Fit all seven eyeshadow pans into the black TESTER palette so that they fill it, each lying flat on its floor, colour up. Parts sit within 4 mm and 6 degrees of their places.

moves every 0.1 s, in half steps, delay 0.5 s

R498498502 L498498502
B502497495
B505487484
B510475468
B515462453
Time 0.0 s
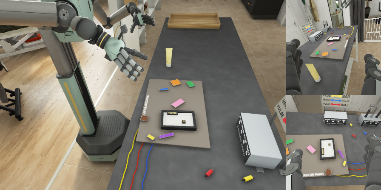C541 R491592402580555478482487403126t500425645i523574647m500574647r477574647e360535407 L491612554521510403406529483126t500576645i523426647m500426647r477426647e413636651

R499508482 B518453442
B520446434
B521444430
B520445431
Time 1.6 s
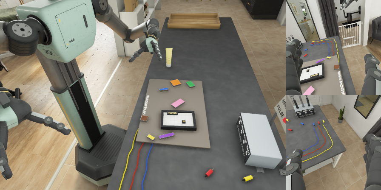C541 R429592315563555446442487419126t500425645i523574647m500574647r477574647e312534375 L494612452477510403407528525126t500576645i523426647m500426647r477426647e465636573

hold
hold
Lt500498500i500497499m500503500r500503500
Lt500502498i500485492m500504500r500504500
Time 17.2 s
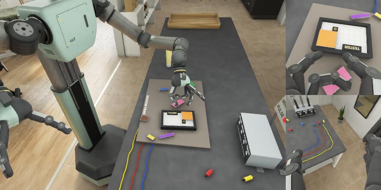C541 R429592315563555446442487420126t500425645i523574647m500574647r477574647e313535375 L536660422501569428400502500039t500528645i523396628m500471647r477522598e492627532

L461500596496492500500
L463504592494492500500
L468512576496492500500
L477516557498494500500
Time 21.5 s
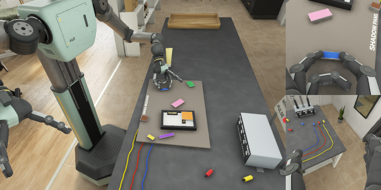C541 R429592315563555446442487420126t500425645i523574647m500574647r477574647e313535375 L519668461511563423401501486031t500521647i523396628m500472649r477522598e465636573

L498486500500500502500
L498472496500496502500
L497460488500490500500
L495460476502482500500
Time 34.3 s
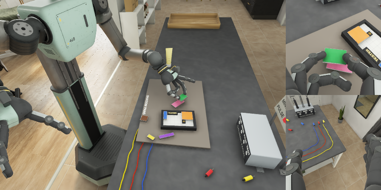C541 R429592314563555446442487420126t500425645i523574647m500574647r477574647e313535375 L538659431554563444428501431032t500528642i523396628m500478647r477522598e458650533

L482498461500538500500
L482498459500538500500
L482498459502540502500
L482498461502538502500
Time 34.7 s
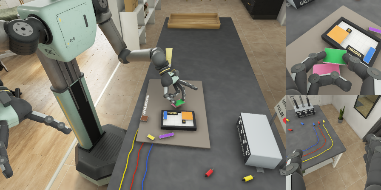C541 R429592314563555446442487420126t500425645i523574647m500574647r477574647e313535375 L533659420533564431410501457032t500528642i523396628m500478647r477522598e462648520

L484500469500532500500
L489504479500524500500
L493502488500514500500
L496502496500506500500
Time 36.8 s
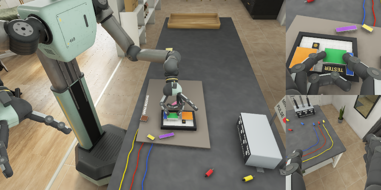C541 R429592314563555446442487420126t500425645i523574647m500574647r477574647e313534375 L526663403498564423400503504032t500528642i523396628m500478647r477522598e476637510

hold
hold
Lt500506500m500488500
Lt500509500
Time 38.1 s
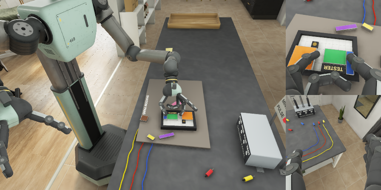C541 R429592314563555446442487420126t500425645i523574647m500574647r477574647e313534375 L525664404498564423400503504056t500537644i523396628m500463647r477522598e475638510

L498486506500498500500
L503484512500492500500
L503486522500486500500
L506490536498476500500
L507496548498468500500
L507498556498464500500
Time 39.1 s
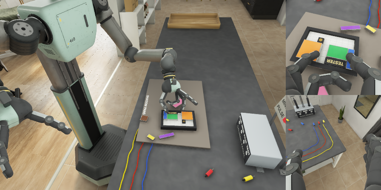C541 R429592314563555446442487420126t500425645i523574647m500574647r477574647e313534375 L527661409509563423401502490054t500536645i523396628m500463647r477522598e472641513

L511502551498464500500
L507508546498470500500
L504516534498476498500
L503516520498486498500
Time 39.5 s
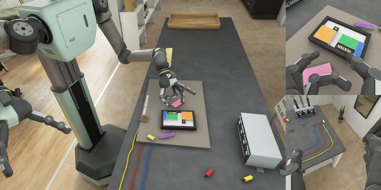C541 R429592315563555446442487420126t500425645i523574647m500574647r477574647e313535375 L530661422532562428408501460054t500536645i523396628m500463647r477522598e457650524

L503512512500494500500
L500504504500498500500
hold
hold
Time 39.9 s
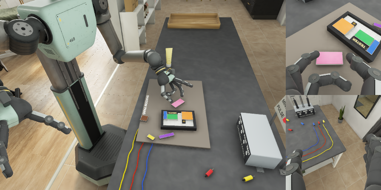C541 R429592315563555446442487420126t500425645i523574647m500574647r477574647e313535375 L532663431547561436420500441054t500536645i523396628m500463647r477522598e448653532

L500498504
hold
L500500502
L502504500
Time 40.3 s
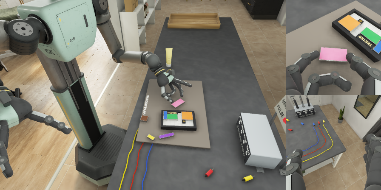C541 R429592314563555446442487420126t500425645i523574647m500574647r477574647e313535375 L532664432549561438421500438054t500536645i523396628m500463647r477522598e448653533

L504508496
L506510494
L504510496
L502512498
L500508502
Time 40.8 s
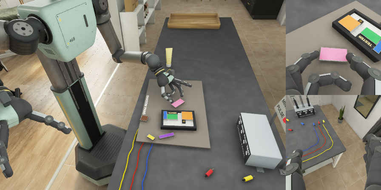C541 R429592315563555446442487420126t500425645i523574647m500574647r477574647e313535375 L533664432549561438421500438054t500536645i523396628m500463647r477522598e448653534

L498504502498498500500
Lt500501500
hold
hold
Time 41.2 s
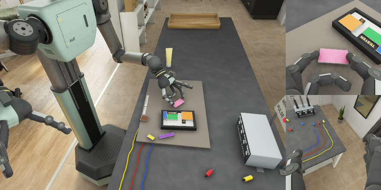C541 R429592314563555446442487420126t500425645i523574647m500574647r477574647e313535375 L534667431549561438421500438054t500536645i523396628m500463647r477522598e448653533

Lt500499500m500507500
Lt500492500m500514499
Lt500488500m500515498
Lt500485500m500516497
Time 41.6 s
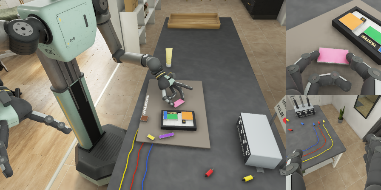C541 R429592315563555446442487420126t500425645i523574647m500574647r477574647e313535375 L534668431550560438422500438054t500536645i523396628m500463647r477522598e448653533

Lt500484499m500516496
Lt500483497m500517496
L502502504t500482495m500517496
Lt500482493
hold
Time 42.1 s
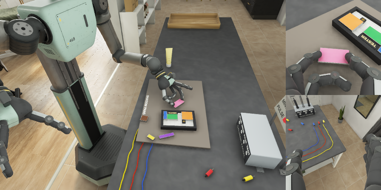C541 R429592314563555446442487420126t500425645i523574647m500574647r477574647e313535375 L534668431550560438422500438048t500533646i523396628m500468647r477522598e448653533

hold
hold
hold
L500496504
L500486502500500500500
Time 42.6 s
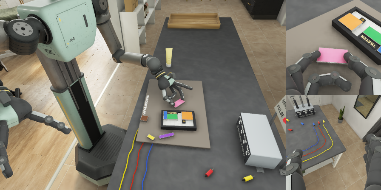C541 R429592314563555446442487420126t500425645i523574647m500574647r477574647e313535375 L534668430549560437422500438047t500530646i523396628m500465648r477522598e448653533

L500472498500504500500e514498491
L497460490500508500500
L493460476502516500500
L486468461502526502500
L483480451502532502500
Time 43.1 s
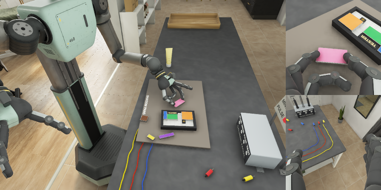C541 R429592314563555446442487420126t500425645i523574647m500574647r477574647e313535375 L534668431550560438422500438048t500529645i523396628m500464648r477522598e448653533

L483492447500534502500
L483496445500536502500
L483498445502538502500
L483498445502538500500
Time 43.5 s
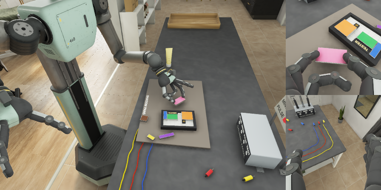C541 R429592315563555446442487420126t500425645i523574647m500574647r477574647e313535375 L533660426544561434416501445048t500529644i523396628m500463648r477522598e452652526

L483498445502536500500
L481498445502536502500
L483498449502534502500
L488500459502528500500
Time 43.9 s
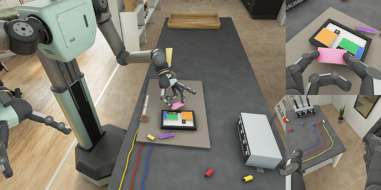C541 R429592314563555446442487420126t500425645i523574647m500574647r477574647e313535375 L529659416528562427406500465047t500529644i523396628m500463648r477522598e458649517

L490502470502520500500
L493502484500512500500
L496502496500506500500
hold
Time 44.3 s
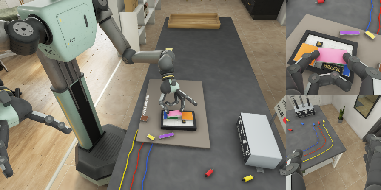C541 R429592314563555446442487420126t500425645i523574647m500574647r477574647e313535375 L525659403506564423400500492047t500529644i523396628m500463648r477522598e470641508

hold
L500498502
hold
hold
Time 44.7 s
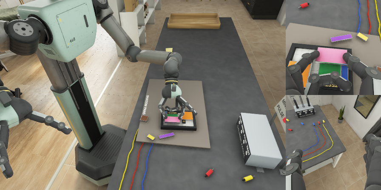C541 R429592314563555446442487420126t500425645i523574647m500574647r477574647e313535375 L522660395494565424400500508047t500529644i523396628m500463648r477522598e476634502

L496498502
L494498504498498498500
L492500504
L492504504500498498500
L494508502500498498500
L496512502
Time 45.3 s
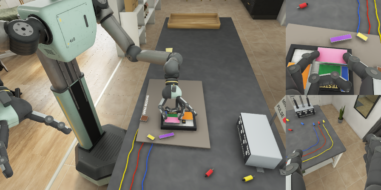C541 R429592314563555446442487420126t500425645i523574647m500574647r477574647e313535375 L522660395493565424400500509047t500529644i523396628m500463648r477522598e477634501

L500512502
L500508502
L498504504
L498502504
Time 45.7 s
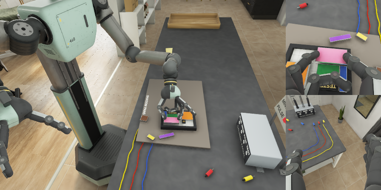C541 R429592315563555446442487420126t500425645i523574647m500574647r477574647e313535375 L521661395495564424400501508047t500529644i523396628m500463648r477522598e475635502

L498502502
L496500502
hold
hold
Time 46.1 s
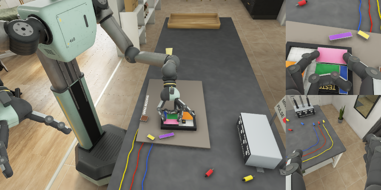C541 R429592314563555446442487420126t500425645i523574647m500574647r477574647e313535375 L521664395496564424400502507048t500529644i523396628m500463648r477522598e474636503

hold
hold
hold
Lt500506500m500498500
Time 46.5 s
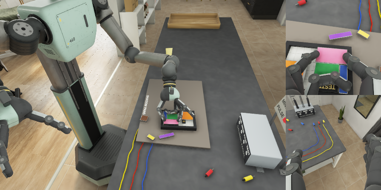C541 R429592315563555446442487420126t500425645i523574647m500574647r477574647e313535375 L521664395496564424400502507048t500528644i523396628m500463648r477522598e474637503

Lt500510500m500496500
Lt500514500m500494500
Lt500508500m500496500
Lt500501500m500500499
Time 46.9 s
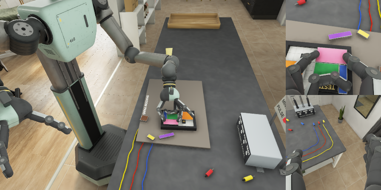C541 R429592314563555446442487420126t500425645i523574647m500574647r477574647e313535375 L520664395496564424400502507048t500528644i523396628m500463648r477522598e473637503

hold
Lt500497501
hold
hold
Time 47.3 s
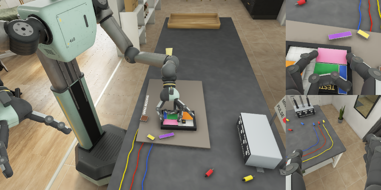C541 R429592314563555446442487420126t500425645i523574647m500574647r477574647e313535375 L520664395496564424400502507060t500537644i523396628m500459648r477522598e473637503

L500492502
L498486500
L496482494504496500500
L491480488508490500500
L485486479512482501500
L480494469516476501500
L478498463518474501500
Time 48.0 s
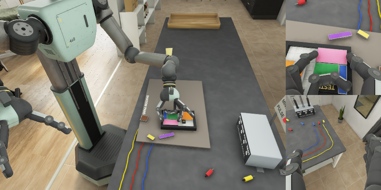C541 R429592314563555446442487420126t500425645i523574647m500574647r477574647e313535375 L520664395496564424400502507058t500536645i523396628m500461647r477522598e473637503

L478498461518474503500
L482504469516476503500
L487510479512482503500
L491512490508490502500
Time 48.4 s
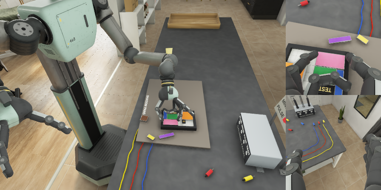C541 R429592315563555446442487420126t500425645i523574647m500574647r477574647e313535375 L518661391502570428400501498057t500536645i523396628m500461647r477522598e471636498

L494508498
hold
hold
hold
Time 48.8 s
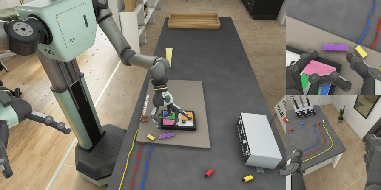C541 R429592314563555446442487420126t500425645i523574647m500574647r477574647e313535375 L515661384512578438402500481057t500536645i523396628m500461647r477522598e469635493

hold
Lm500503500
hold
hold
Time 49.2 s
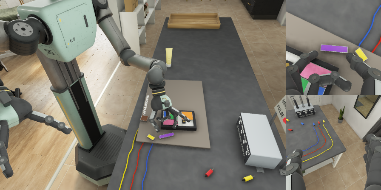C541 R429592315563555446442487420126t500425645i523574647m500574647r477574647e313535375 L514664383514580442403500477057t500536645i523396628m500461647r477522598e468634492

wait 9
L500496504
hold
hold
L498498502
hold
L500500498
L500502494
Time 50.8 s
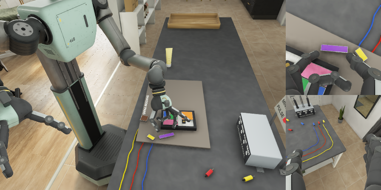C541 R429592314563555446442487420126t500425645i523574647m500574647r477574647e313535375 L514663383514580442403501477055t500536645i523396628m500463647r477522598e468634492

L501508488500498500500
L503512484
L503512488
L500512492
L500510498
L500504502
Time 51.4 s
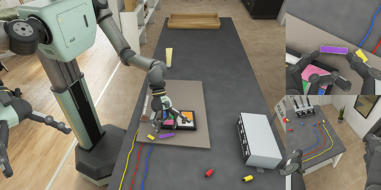C541 R429592314563555446442487420126t500425645i523574647m500574647r477574647e313535375 L514664381514580442403500477055t500536645i523396628m500463647r477522598e469634491

L498500504
hold
hold
hold
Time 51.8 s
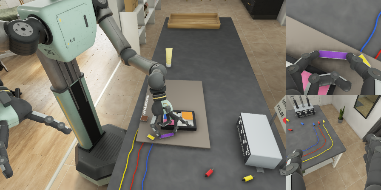C541 R429592314563555446442487420126t500425645i523574647m500574647r477574647e313535375 L514667378515580442403500476055t500536645i523396628m500463647r477522598e470632490

Lt500501499
Lt500494500m500507500
Lt500490499
Lt500486499m500510499
Lt500486499m500513498
Lt500486499m500516497
Lt500487498
Lt500488497
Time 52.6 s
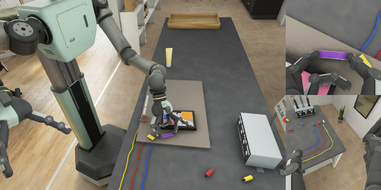C541 R429592314563555446442487420126t500425645i523574647m500574647r477574647e313535375 L514668378515580442403500476054t500536645i523396628m500464647r477522598e470632490

Lt500490496
hold
hold
hold
hold
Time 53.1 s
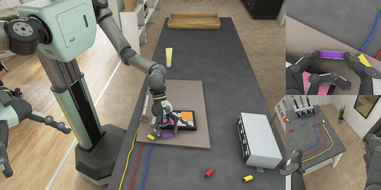C541 R429592314563555446442487420126t500425645i523574647m500574647r477574647e313535375 L514667378515580442403500476047t500530646i523396628m500465648r477522598e470632490

L500494502
L500486504
L502470504498496500500e506492494
L502458508500490500500
L507458516500482500500
L509468520500472500500
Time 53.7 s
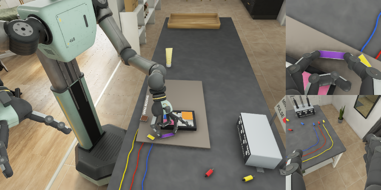C541 R429592314563555446442487420126t500425645i523574647m500574647r477574647e313535375 L514668378515580442403501476048t500531645i523396628m500465648r477522598e470632490

L513482525502466500500
L513492525502464502500
L515498525502462502500
L515498525502462500500
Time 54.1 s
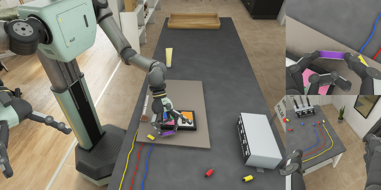C541 R429592314563555446442487420126t500425645i523574647m500574647r477574647e313534375 L515663379517580442404501473048t500530645i523396628m500465648r477522598e470632490

L516498527500462500500
L514498527500462500500
L516496527502462500500
L515496525502462500500
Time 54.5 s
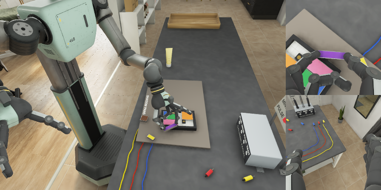C541 R429592314563555446442487420126t500425645i523574647m500574647r477574647e313535375 L518658383529581448413500451048t500530645i523396628m500465648r477522598e469634492

L515500525502462500500
L515498525500462500500
L515498525500462502500
L515496525500464502500
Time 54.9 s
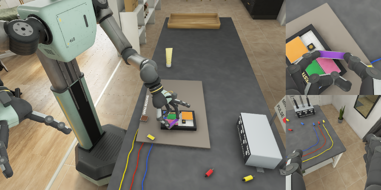C541 R429592314563555446442487420126t500425645i523574647m500574647r477574647e313535375 L522659389542581459430500428048t500530645i523396628m500465648r477522598e471634495

L515498525502464502500
L515498525502464500500
L513502519500468500500
L511504515500476500500
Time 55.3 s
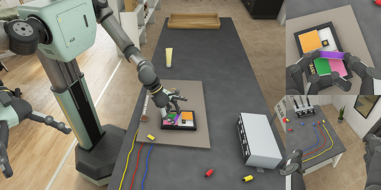C541 R429592314563555446442487420126t500425645i523574647m500574647r477574647e313535375 L526658394551582474454500411048t500530645i523396628m500465648r477522598e475631495

L505504512500486500500
hold
hold
hold
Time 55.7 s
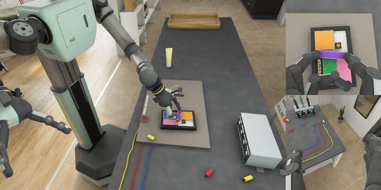C541 R429592314563555446442487420126t500425645i523574647m500574647r477574647e313535375 L530658399555583489479501402048t500530645i523396628m500465648r477522598e478628493

L500498500500500504500
L500498498500500506500
L500500498500500508500
L500502498500500508500
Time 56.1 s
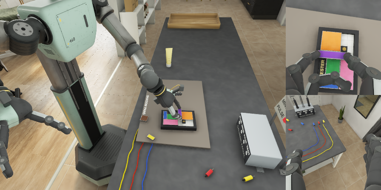C541 R429592314563555446442487420126t500425645i523574647m500574647r477574647e313534375 L531659401556583495491500400048t500530645i523396628m500465648r477522598e479626492

L500502498
L500506500500500502500
L500508502
L498510502
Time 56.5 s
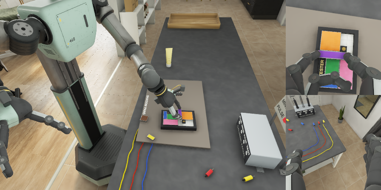C541 R429592314563555446442487420126t500425645i523574647m500574647r477574647e313534375 L531660401554584496491501400048t500530645i523396628m500465648r477522598e478626490

L498508502
L498506504
L498504506
L498502508
